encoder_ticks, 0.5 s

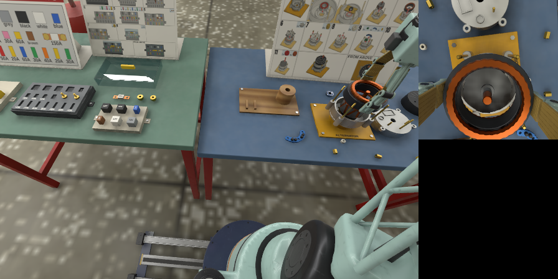R joints 30 24 118 1 39 -105, 576 -312 954, -1 1 -100, -96 27 1, 131. Torso joints 28. Base. Camera 49 214 1443, 53 3 -85, 7 -100 0
2388,2319,3386,2054,2493,858,131,28,0,0,2048

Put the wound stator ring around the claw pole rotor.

2388,2323,3388,2054,2487,858,119,28,0,0,2048
